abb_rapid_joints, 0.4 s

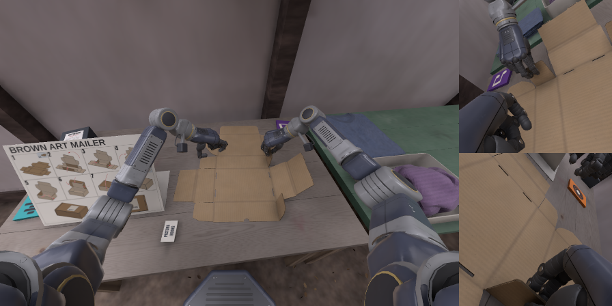R joints 32 69 -71 46 98 -75 -90, 616 -182 60, 17 1 -99, -4 100 0, 0, tips 15 40 124, 24 52 124, 4 52 125, -10 41 58, -21 40 53. L joints 26 51 -46 79 67 -82 -41, 547 64 127, 4 -10 -99, -33 94 -11, 29, tips 16 -17 107, 16 -77 107, 6 -43 74, -10 -40 66, -21 -39 60. Torso joints 562. Base. Head 0 48. Camera 114 0 621, 67 0 -75, 0 -100 0
T_ROB_R: MoveAbsJ [31.8,68.7,-70.6,46.3,97.9,-75.5,-89.6], vmax, fine, tool0;
T_ROB_R: g_MoveTo 0.0;
T_ROB_R: Set_thumb [14.7,40.1,123.9];
T_ROB_R: Set_index [23.9,52.4,124.4];
T_ROB_R: Set_middle [3.6,51.9,125.1];
T_ROB_R: Set_ring [-9.6,40.8,57.7];
T_ROB_R: Set_little [-21.4,40.4,52.7];
T_ROB_L: MoveAbsJ [25.7,51.1,-45.8,79.4,67.3,-82.3,-40.9], vmax, fine, tool0;
T_ROB_L: g_MoveTo 28.7;
T_ROB_L: Set_thumb [16.0,-16.6,106.8];
T_ROB_L: Set_index [16.0,-77.2,107.5];
T_ROB_L: Set_middle [6.2,-43.4,74.4];
T_ROB_L: Set_ring [-9.8,-40.1,66.2];
T_ROB_L: Set_little [-21.0,-39.4,59.5];
Set_torso [562.1];
Set_base [0.0,0.0,0.0];
Set_head [0.0,48.0];

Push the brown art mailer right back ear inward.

T_ROB_R: MoveAbsJ [36.2,68.0,-70.1,48.1,98.0,-80.2,-94.9], vmax, fine, tool0;
T_ROB_R: Set_thumb [19.2,69.4,109.5];
T_ROB_R: Set_index [19.9,39.4,118.4];
T_ROB_R: Set_middle [5.2,37.7,116.9];
T_ROB_R: Set_ring [-10.5,41.8,56.7];
T_ROB_R: Set_little [-21.4,41.4,50.7];
T_ROB_L: Set_thumb [15.9,-16.6,106.8];
T_ROB_L: Set_index [15.7,-77.1,107.4];
T_ROB_L: Set_middle [6.2,-43.4,74.5];
T_ROB_L: Set_ring [-9.9,-40.2,66.4];
T_ROB_L: Set_little [-21.4,-39.1,59.7];
Set_base [0.0,0.2,0.0];
Set_head [-0.1,48.0];
